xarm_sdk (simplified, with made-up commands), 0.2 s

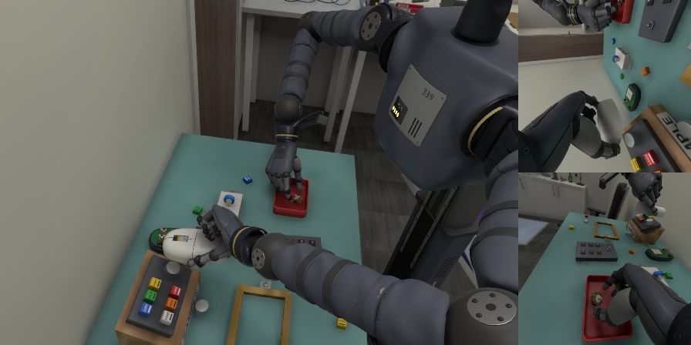R 274 -137 38, -29 29 -91, 70 71 0, 21, tips 15 22 124, 15 73 125, 6 43 74, -10 40 64, -22 39 58. L 558 65 153, 75 -27 -60, 33 94 0, 45, tips 16 -4 125, 15 -85 125, 6 -45 62, -10 -43 56, -22 -42 51. Camera 604 555 797, -23 -70 -68, -97 25 6
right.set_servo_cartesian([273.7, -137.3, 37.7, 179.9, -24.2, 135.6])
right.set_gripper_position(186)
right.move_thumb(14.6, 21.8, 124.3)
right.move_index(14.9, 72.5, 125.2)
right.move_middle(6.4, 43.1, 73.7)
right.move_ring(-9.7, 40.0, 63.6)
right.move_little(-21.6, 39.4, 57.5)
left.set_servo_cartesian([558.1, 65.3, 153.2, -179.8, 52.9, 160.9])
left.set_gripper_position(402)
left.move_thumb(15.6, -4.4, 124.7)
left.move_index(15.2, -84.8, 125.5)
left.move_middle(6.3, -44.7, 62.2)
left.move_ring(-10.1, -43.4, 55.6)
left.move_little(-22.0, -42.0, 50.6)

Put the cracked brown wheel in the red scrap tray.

right.set_servo_cartesian([282.1, -137.2, 64.7, 179.1, -25.4, 133.0])
right.set_gripper_position(190)
right.move_thumb(14.7, 21.6, 124.3)
right.move_index(14.8, 72.1, 125.1)
right.move_middle(6.1, 43.4, 74.6)
right.move_ring(-9.7, 40.0, 65.6)
right.move_little(-21.6, 39.4, 59.5)
left.set_servo_cartesian([558.0, 65.5, 153.2, -179.8, 52.9, 160.9])
left.set_gripper_position(266)
left.move_thumb(16.7, -20.4, 124.6)
left.move_index(16.3, -69.0, 124.5)
left.move_middle(6.3, -44.8, 62.2)
left.move_ring(-10.2, -43.7, 55.4)
left.move_little(-21.6, -42.0, 50.7)
